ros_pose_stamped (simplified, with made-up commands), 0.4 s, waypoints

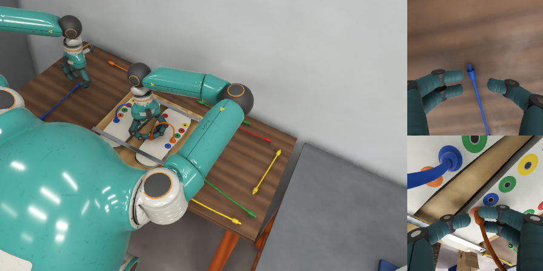R 383 -38 815, -10 -26 -96, 77 -63 9, 11, tips 0 -15 130, 12 12 129, -12 14 130. L 467 318 807, -1 0 -100, -26 -97 0, 32, tips 0 25 130, 12 -24 131, -12 -24 131. Base. Camera -280 -398 1752, 62 17 -76, 43 -89 15
right_pose: {position: {x: 0.3827, y: -0.0380, z: 0.8153}, orientation: {x: 0.898, y: 0.417, z: -0.099, w: 0.099}}
right_gripper: {position: 0.0106}
right_thumb: {thumb_x: 0.0000, thumb_y: -0.0146, thumb_z: 0.1295}
right_index: {index_x: 0.0115, index_y: 0.0124, index_z: 0.1291}
right_middle: {middle_x: -0.0115, middle_y: 0.0137, middle_z: 0.1300}
left_pose: {position: {x: 0.4669, y: 0.3175, z: 0.8072}, orientation: {x: -0.992, y: 0.129, z: 0.003, w: 0.000}}
left_gripper: {position: 0.0322}
left_thumb: {thumb_x: 0.0000, thumb_y: 0.0254, thumb_z: 0.1296}
left_index: {index_x: 0.0115, index_y: -0.0237, index_z: 0.1310}
left_middle: {middle_x: -0.0115, middle_y: -0.0240, middle_z: 0.1309}
base: {forward: 0.0000, left: 0.0000, turn_left: 0.000}

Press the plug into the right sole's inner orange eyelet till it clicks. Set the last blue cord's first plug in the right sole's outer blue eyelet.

right_pose: {position: {x: 0.3850, y: -0.0383, z: 0.8229}, orientation: {x: 0.903, y: 0.419, z: -0.064, w: 0.062}}
right_gripper: {position: 0.0114}
right_thumb: {thumb_x: 0.0000, thumb_y: -0.0151, thumb_z: 0.1297}
right_index: {index_x: 0.0115, index_y: 0.0141, index_z: 0.1307}
right_middle: {middle_x: -0.0115, middle_y: 0.0134, middle_z: 0.1306}
left_pose: {position: {x: 0.4667, y: 0.3172, z: 0.8071}, orientation: {x: -0.992, y: 0.129, z: 0.003, w: 0.000}}
left_gripper: {position: 0.0325}
left_thumb: {thumb_x: 0.0000, thumb_y: 0.0253, thumb_z: 0.1296}
left_index: {index_x: 0.0115, index_y: -0.0238, index_z: 0.1309}
left_middle: {middle_x: -0.0115, middle_y: -0.0234, middle_z: 0.1307}
base: {forward: 0.0007, left: -0.0008, turn_left: 0.000}
